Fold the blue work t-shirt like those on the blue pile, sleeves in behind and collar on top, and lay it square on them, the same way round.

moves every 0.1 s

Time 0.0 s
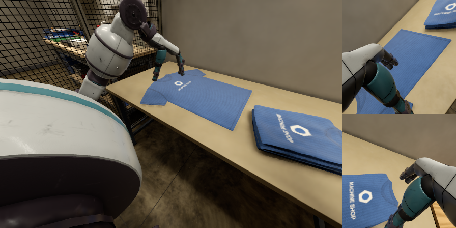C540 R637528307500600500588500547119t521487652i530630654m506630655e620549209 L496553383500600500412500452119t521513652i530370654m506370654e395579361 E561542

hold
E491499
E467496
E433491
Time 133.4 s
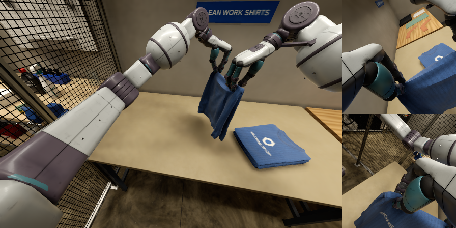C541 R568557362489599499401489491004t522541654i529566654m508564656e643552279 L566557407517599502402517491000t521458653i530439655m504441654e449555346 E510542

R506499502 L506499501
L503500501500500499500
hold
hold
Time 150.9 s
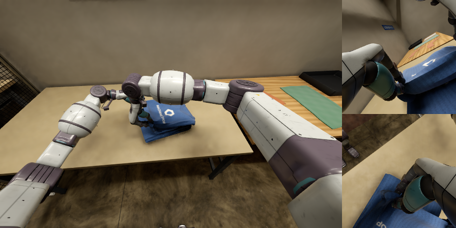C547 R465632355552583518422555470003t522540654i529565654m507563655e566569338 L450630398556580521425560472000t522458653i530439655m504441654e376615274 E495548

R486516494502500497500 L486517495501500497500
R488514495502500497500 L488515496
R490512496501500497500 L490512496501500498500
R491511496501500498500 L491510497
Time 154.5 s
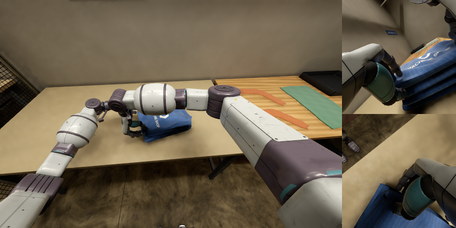C547 R454645351560577522428564474038t521529653i530588654m506587654e549575338 L439643393563574523430567475036t521471653i530413654m506416654e377621268 E495548

Rt500499500i500503500 Lt500501500i500499500
Ri500497501m500499501 Lm500499500
hold
Ri500497500m500499500
R499499500 L499499499
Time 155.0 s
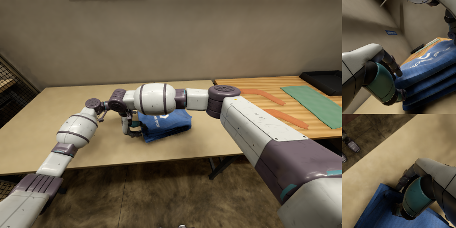C547 R454645351560577522428564474037t521529653i529587655m506587655e549575338 L439643393563574523430567475036t521470653i530414654m506414654e377621268 E495548

R498499499 L498499499
R497499499 L497499499
R497499498 L497499499
R497498499 L497498499
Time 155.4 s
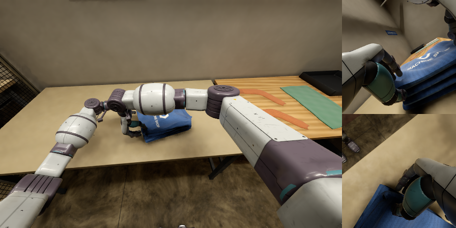C547 R453644350560577522428564474037t521529653i529586654m506587654e548574338 L438643393563574523430567475036t521470653i530414654m506414654e377620267 E495548

R497498499 L497498499
R498499499 L497499499
R498499498 L498499499
R498499499 L499499499
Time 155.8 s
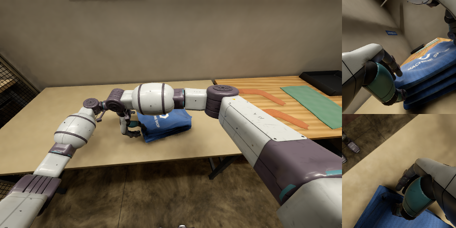C547 R452644350560577522428564474037t521529653i529586654m506587654e548574338 L437642392563574523430567475036t521470653i530414654m506414654e376620267 E495548

hold
hold
hold
R499500499 L498500500
R496499498 L495499499
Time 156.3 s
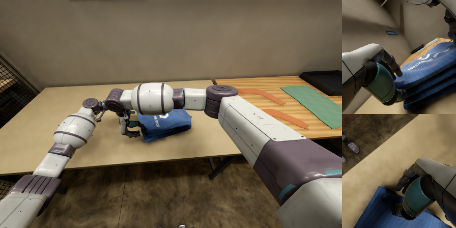C547 R452644350560577522428564474037t521529653i529586654m506587654e547574338 L436642392563574523430567475036t521470653i530414654m506414654e376620266 E495548

R492497497 L492497497
R489496496e490495501 L489496495
R488496496 L488496495
R488497496 L488497495
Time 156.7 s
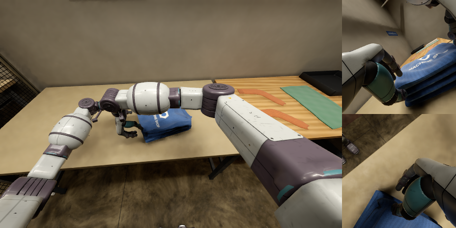C547 R447642348560577522428564474037t521529653i529586654m506587654e543573338 L432640391563574523430567475036t521470653i530414654m506414654e374619265 E495548

R489497495 L489497496
R490496496 L489497496
R491497497 L491497497
R493498498 L494498498
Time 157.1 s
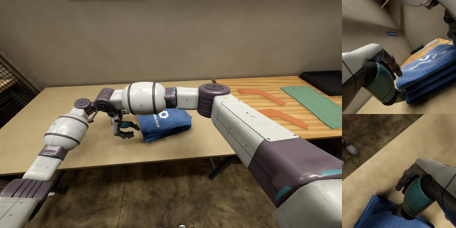C547 R444641347560577522428564474037t521529653i529586654m506587654e539573338 L428639389563574523430567475036t521470653i530414654m506414654e371618263 E495548

hold
hold
R501500500 L500500500
hold
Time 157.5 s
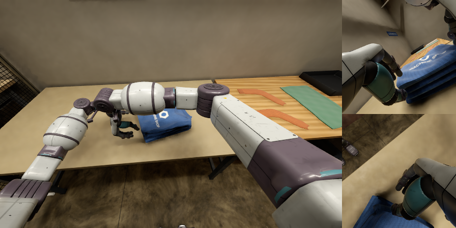C547 R443641346560577522428564474037t521529653i529586654m506587654e538573338 L427639389563574523430567475036t521470653i530414654m506414654e371618263 E495548

Rt500498500i500503500m500503500 Lt500502500i500498500m500498500
R500499500t500494500i500507500m500506500 L500499500t500505500i500495500m500494500
R500498500t500491500i500509500m500509500 L500498500t500509500i500492500m500491500
R500495500500500501500t500489500i500510500m500510500 L499497500t500511500i500490500m500490500
